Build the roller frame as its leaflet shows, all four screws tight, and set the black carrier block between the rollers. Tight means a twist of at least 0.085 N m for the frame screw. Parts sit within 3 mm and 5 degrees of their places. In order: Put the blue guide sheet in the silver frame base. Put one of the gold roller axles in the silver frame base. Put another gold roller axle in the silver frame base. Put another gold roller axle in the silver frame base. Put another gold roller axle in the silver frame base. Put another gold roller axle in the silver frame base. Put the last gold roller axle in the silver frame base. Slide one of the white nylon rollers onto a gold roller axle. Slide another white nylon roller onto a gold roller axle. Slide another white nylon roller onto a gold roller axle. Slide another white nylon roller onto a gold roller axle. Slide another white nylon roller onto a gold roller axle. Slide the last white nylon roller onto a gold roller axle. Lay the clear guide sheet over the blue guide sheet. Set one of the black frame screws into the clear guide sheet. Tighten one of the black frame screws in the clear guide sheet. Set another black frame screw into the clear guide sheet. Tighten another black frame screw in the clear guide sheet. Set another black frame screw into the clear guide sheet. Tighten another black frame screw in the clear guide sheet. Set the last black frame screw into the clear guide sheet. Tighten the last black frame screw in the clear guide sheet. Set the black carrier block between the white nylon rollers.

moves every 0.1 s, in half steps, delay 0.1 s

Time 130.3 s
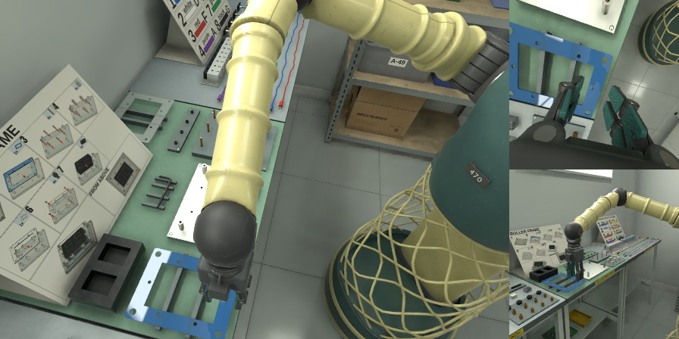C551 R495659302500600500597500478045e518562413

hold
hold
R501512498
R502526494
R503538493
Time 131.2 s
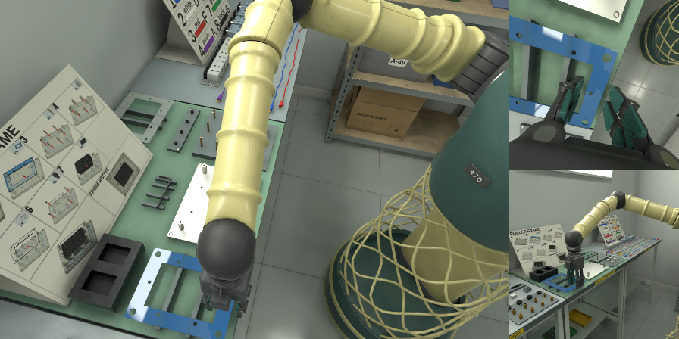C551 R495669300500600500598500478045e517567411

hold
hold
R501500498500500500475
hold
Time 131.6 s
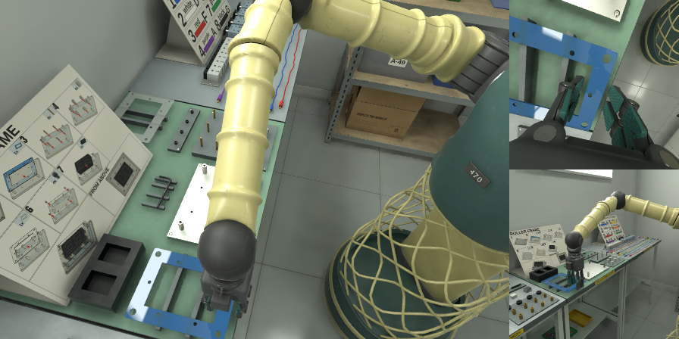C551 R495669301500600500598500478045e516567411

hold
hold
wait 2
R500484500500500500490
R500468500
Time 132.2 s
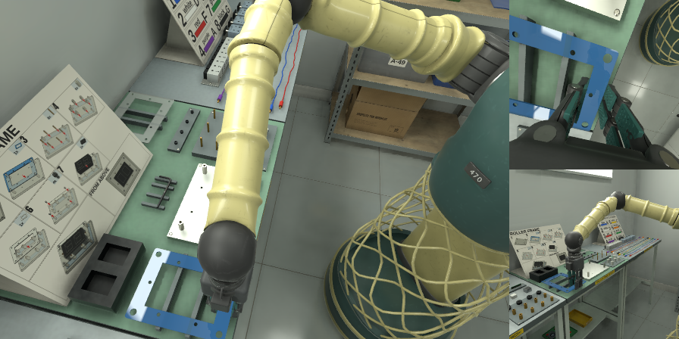C551 R495669300500600500598500478028e517567411

R499444506
R500432515500498500500
R501450529500486500500
R499480543502472501500
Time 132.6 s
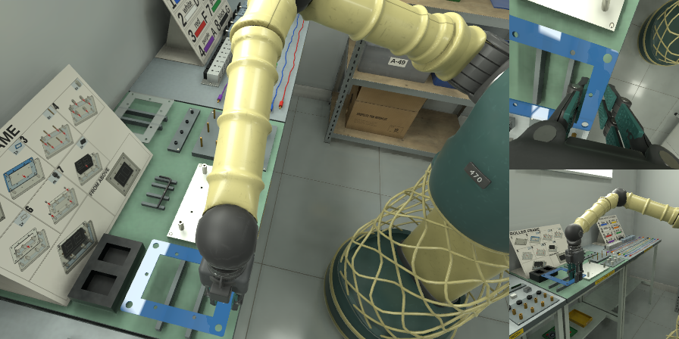C551 R495657303500600500598500480028e518561416

R497498553502466501500
R496498559500466500500
R499498563501466498500
R498498565501464498500
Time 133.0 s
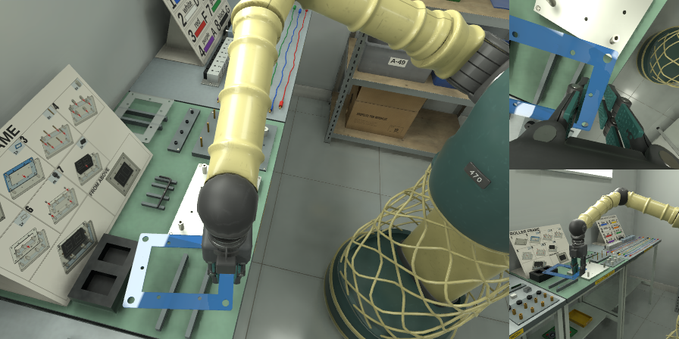C551 R495656313500600500600500502028e518561426

R497500562500464500500
R497500562502464501500
R499498563502464501500
R496498564500466500500e507516564
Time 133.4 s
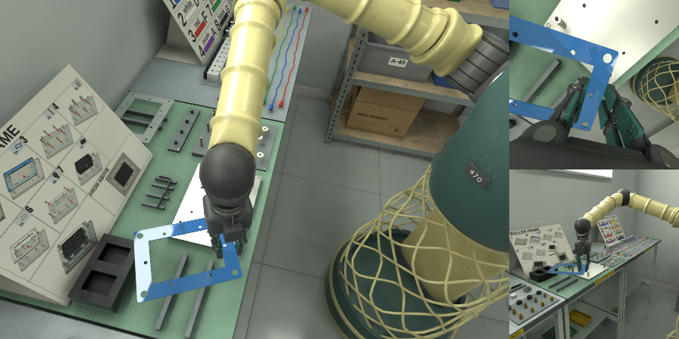C551 R494656329500600500594500533028e519563443

R496500564500466500500
R496502564503464499500
R497500562503464499500
R500498561500466500500
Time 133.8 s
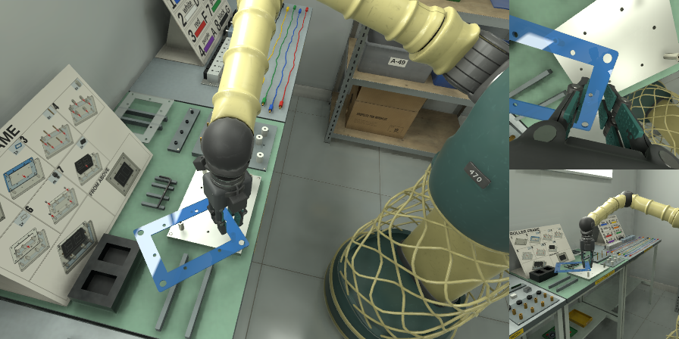C551 R493656343500600500582500558028e522566458

R499498563500466500500
R498500565502464501500
R497500562502464501500
R498498560500464500500
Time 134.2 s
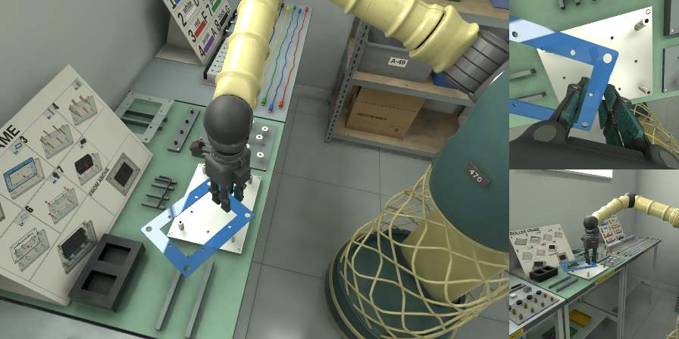C551 R493656356500600500565500576028e525568468

R497498562500466500500
R496500564500466500500
R497500562503466499500
R498500556503466499500
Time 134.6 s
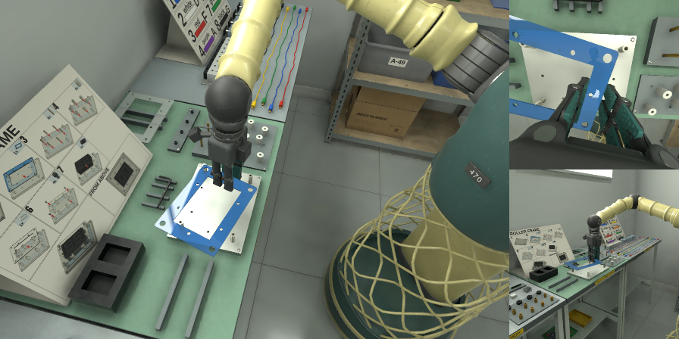C551 R492656370500600499542501591028e530571481

R500504541500474500500e518518538
R501510529500484500500e510522526
R499518517500492500500e505514513
R499522506
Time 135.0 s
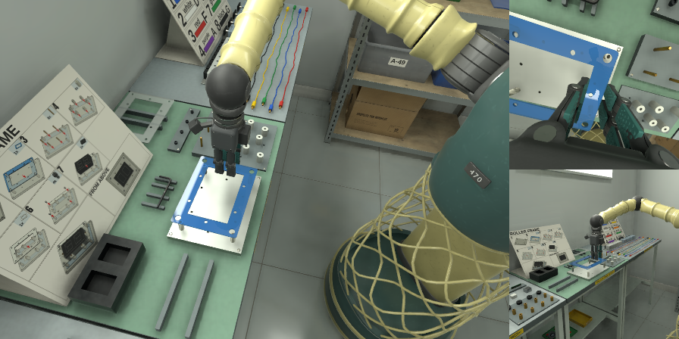C551 R492658380500600500523500597028e535575490

R502514501
hold
hold
R500502500
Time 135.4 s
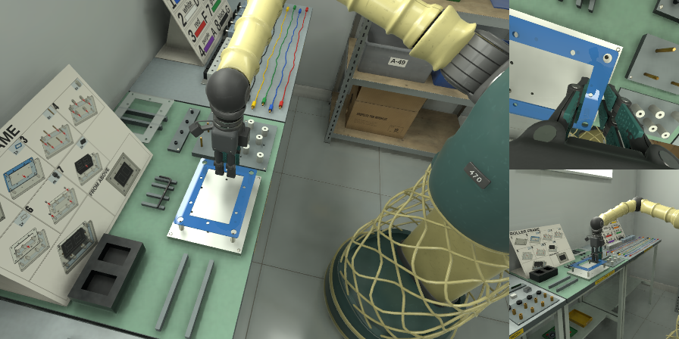C551 R492661381500600500522500597028e535575490

R498506499
R498508499
R501508498
R501508498
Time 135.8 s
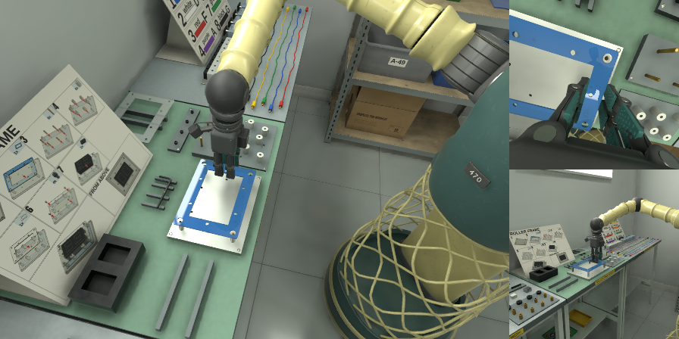C551 R491662381500600500523500597028e534576490

R501510498
R500510500
R500508500
R501508498
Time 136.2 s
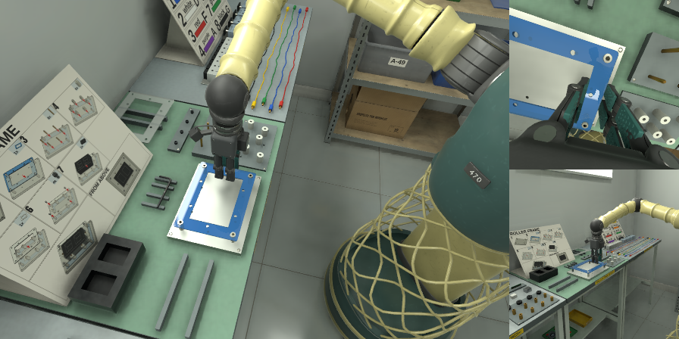C551 R491665381500600500522500597028e534577490

R501508498
R501508498
R500510500
R502510501
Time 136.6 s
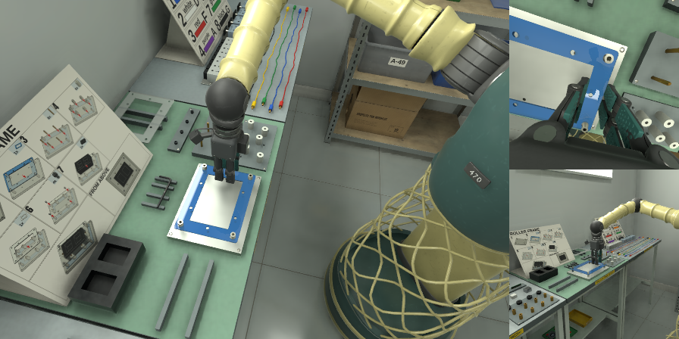C551 R491667381500600500522500597028e533578489

R503508499
R501508498
R501510498
hold
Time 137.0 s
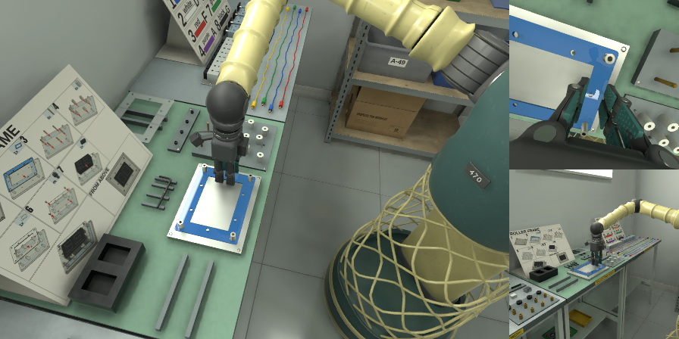C551 R491669381500600500523500597028e533578489

R500502500
hold
hold
R503500499500500500514
R503500499500500500512
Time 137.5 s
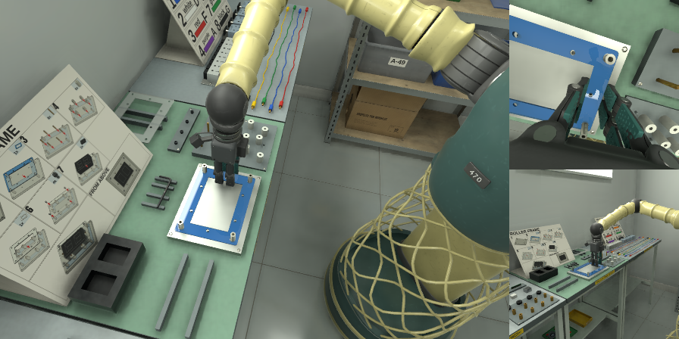C551 R491670381500600500522500597028e533578489

hold
hold
hold
hold
R500486500
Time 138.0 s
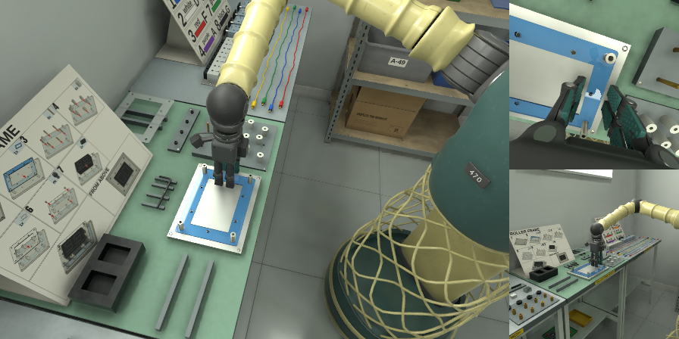C551 R491670381500600500522500597040e533578489

R500470500
R500450500
R496436505500500500482
R477444527
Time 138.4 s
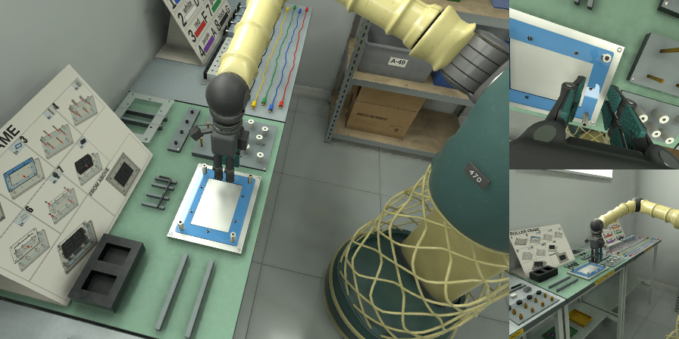C551 R491662381500600500522500597040e534576490

R458466552e520504530
R445484567e519514532
R438496571e518514529
R442500569e517514527
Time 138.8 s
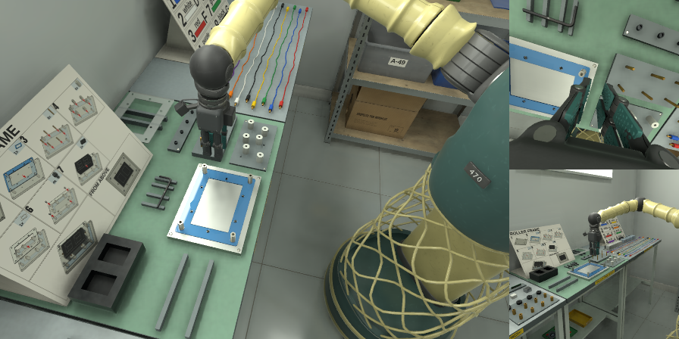C551 R479655395501600499522500597022e539576498

R445500566
R454502556
R463506545
R478512525
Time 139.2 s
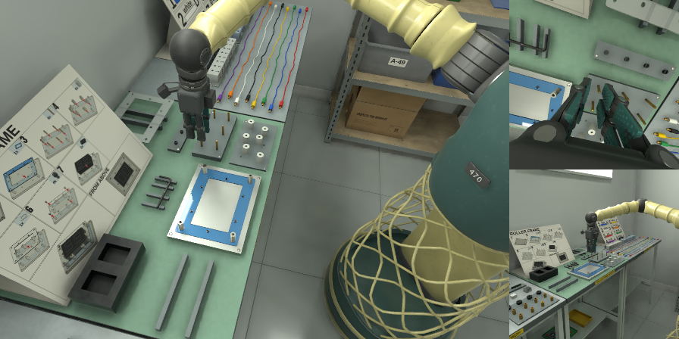C551 R470655407501600499522501597022e542578501

R492514508
R500510500502500501500
R501502498
hold
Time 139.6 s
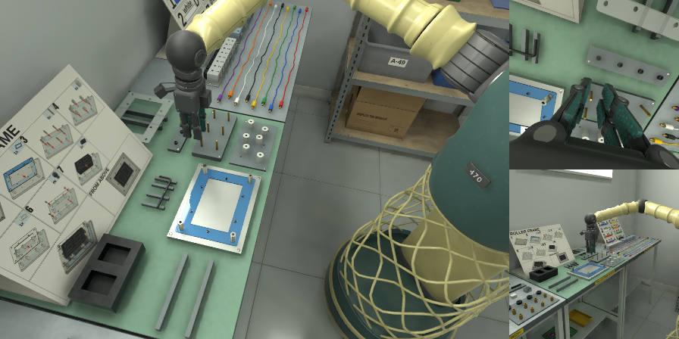C551 R468658410501600500523500597022e542579502

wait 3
R502498496
hold
hold
R501498498
hold
R501500498
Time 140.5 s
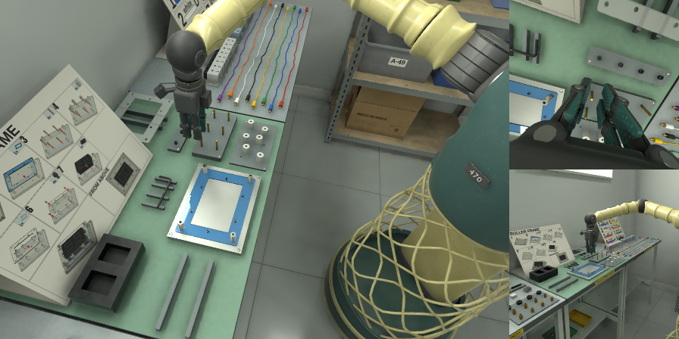C551 R468658409500600500522500597022e542579502

R500506500
R500514500
R500522500
R501528498
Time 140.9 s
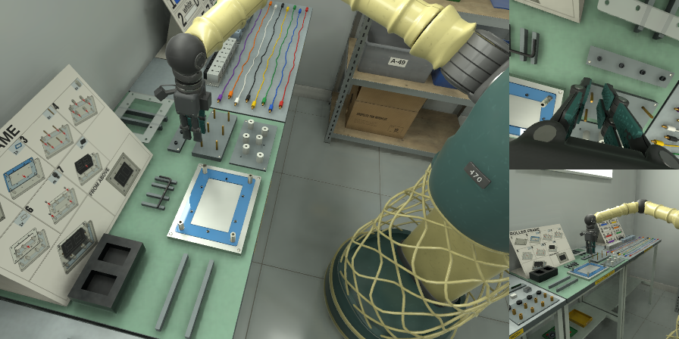C551 R468661409500600500522500597022e541580501

R501524498
R500514500
hold
R503500499
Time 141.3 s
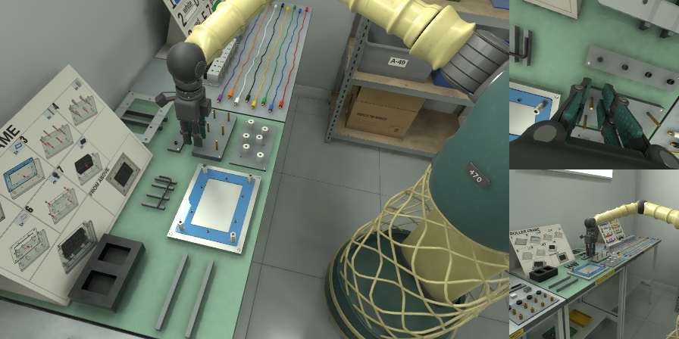C551 R467665409501600500522500597022e541581501

R501500498500500500478
hold
hold
hold
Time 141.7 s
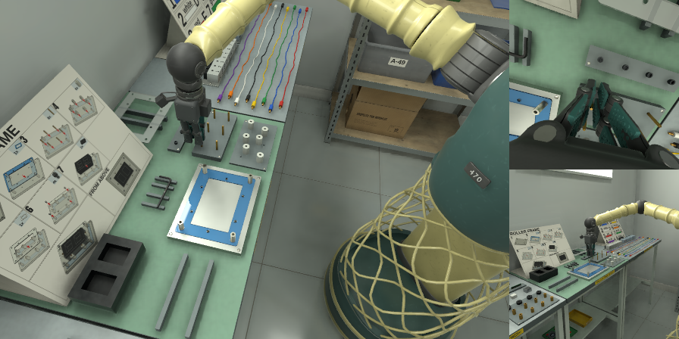C551 R467665409501600500522500597005e541581501

hold
hold
R503484499
R503468499
R501450498
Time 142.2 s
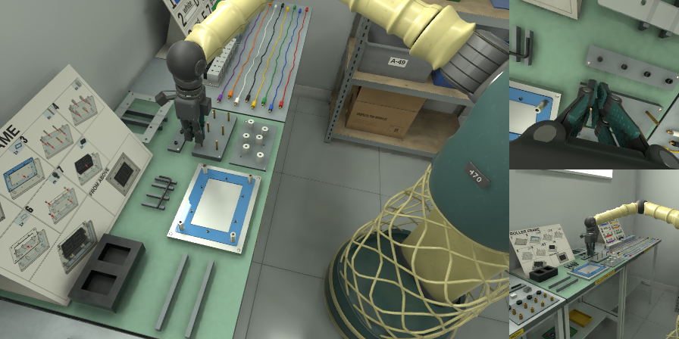C551 R468662409500600500523500597004e541581501

R502438494
R505440467
R510452437
R512474412e466482448
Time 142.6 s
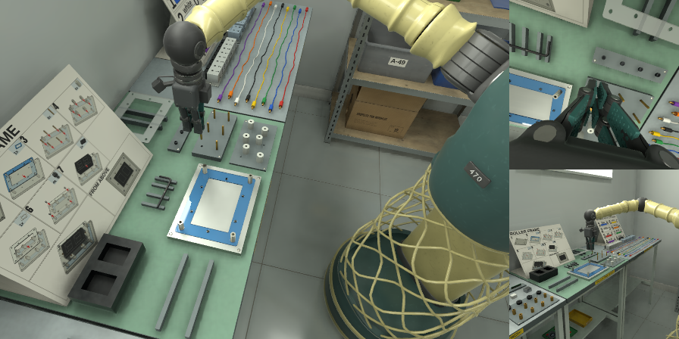C551 R469649402500600500523500597004e540575498

R516490398
R517500396
R517500396
R517500396
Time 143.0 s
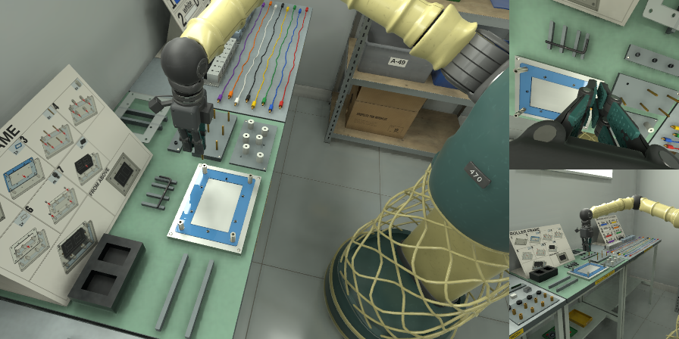C551 R472648380501600501522499597004e531571482

R515498395
R516498393
R518500394
R516504398
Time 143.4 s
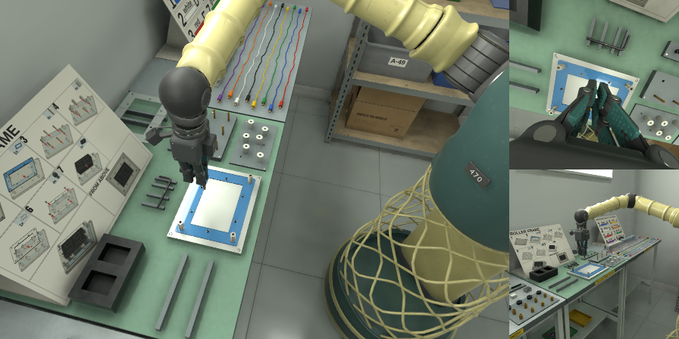C551 R475648356501600501523499597004e524568464

R515512406e474506423
R510532437
R505552469
R502546490
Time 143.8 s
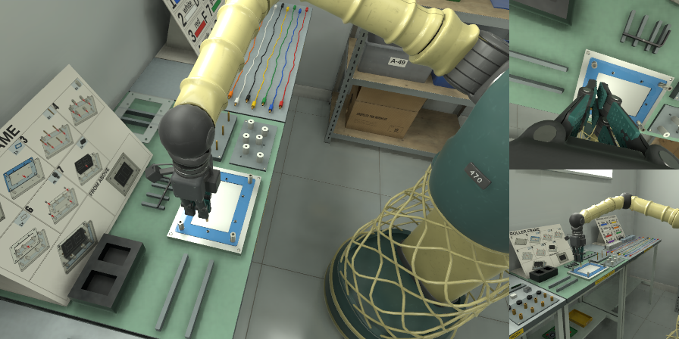C551 R477655342501600501523499597004e519570451

R503532499
R502514501
R502504501
hold
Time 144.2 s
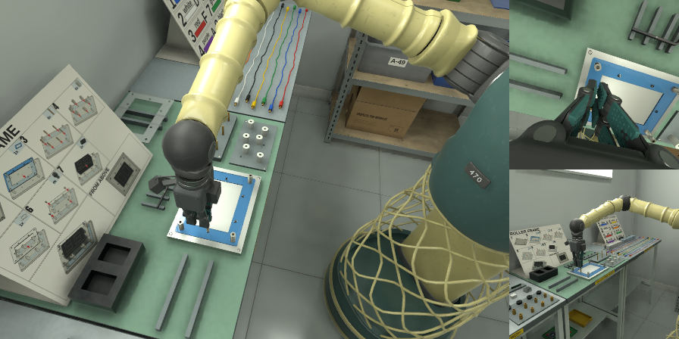C551 R478660341501600500522500597004e518572451

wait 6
R500502500
R500506500
R500510500
R503510499
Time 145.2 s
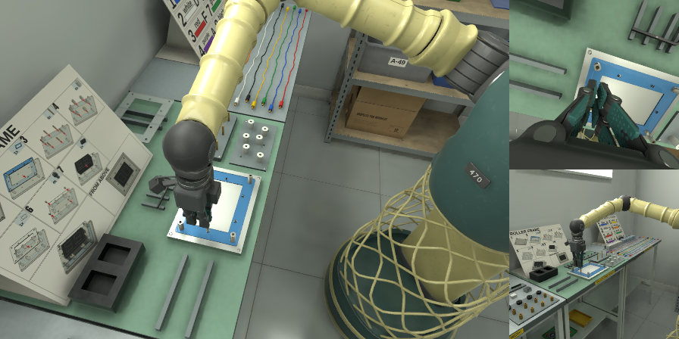C551 R478661342501600500523500597004e518573451

R503510499
R501510498
R500512500
R500514500
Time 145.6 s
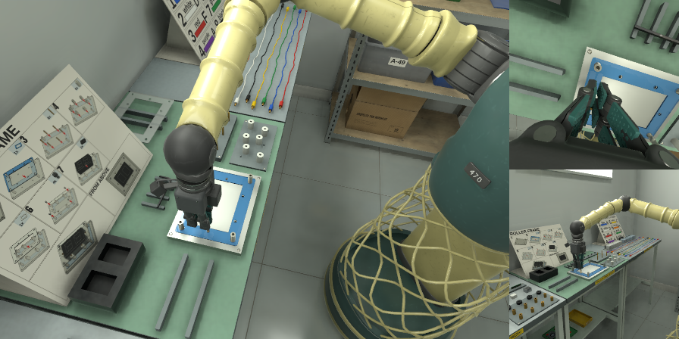C551 R478662342500600500523500597004e518573451

R500508500
hold
hold
R502500501500500500516
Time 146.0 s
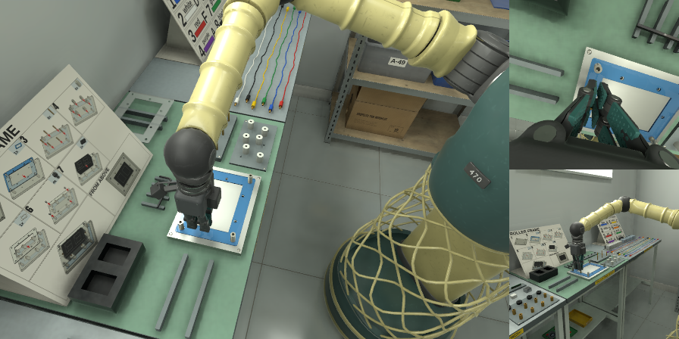C551 R478664342501600500523500597004e518574450

hold
hold
R501498498
hold
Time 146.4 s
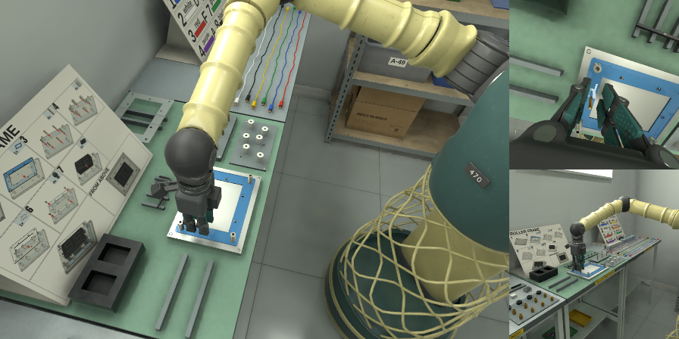C551 R478665342501600500523500597022e518574451

hold
hold
R500484500
R500468504
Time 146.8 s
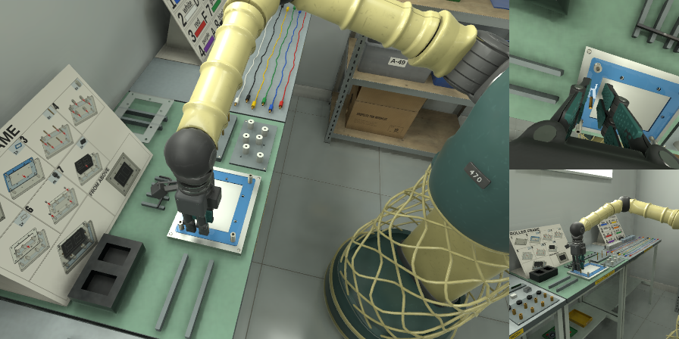C551 R478663342501600500523500597022e518574451

R501456527
R503456554
R501470583
R501492603
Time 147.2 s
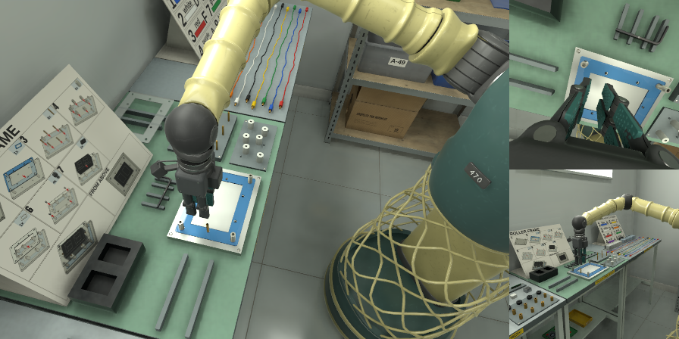C551 R478655350500600500522500597022e521570457

R501500609
R501500609
R501498607
R501498607e544520589
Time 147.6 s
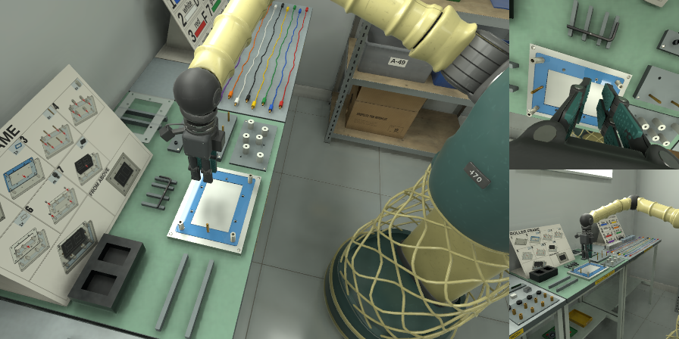C551 R478655377500600499522501597022e531572483

R501500607
R502500606
R501500592
R503502573
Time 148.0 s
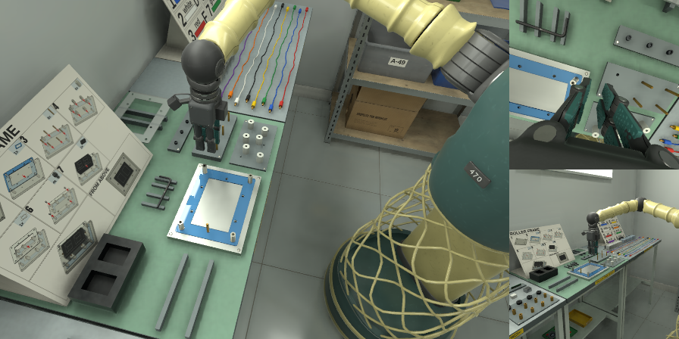C551 R478655398500600499523501597022e539576497

R501512544
R500518520
R500514504
hold
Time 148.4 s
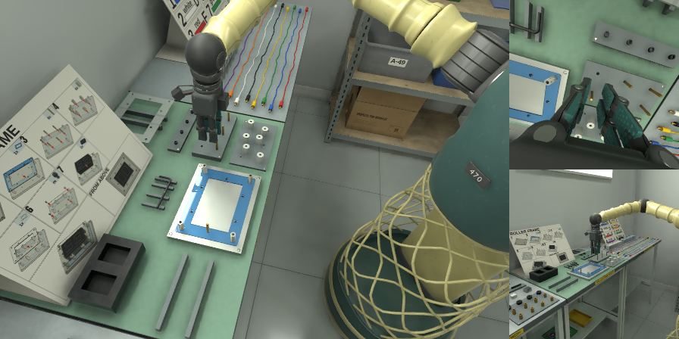C551 R478658407501600500522500597022e545579505

hold
R501506498
R501516498
R500524500
